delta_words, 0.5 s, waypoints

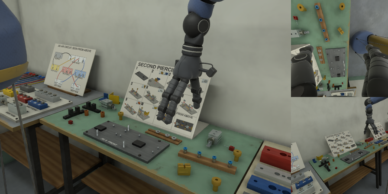R 126 298 721, -8 100 0, -68 -5 -73, 152, tips 0 -92 177, 15 90 178, -15 90 178. Base. Camera 521, 1 34 94, 100 -2 0

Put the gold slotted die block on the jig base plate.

R left 54 down 4 away 18 tipaway 1 ccw 34 tipright 2t500500500 B500500500
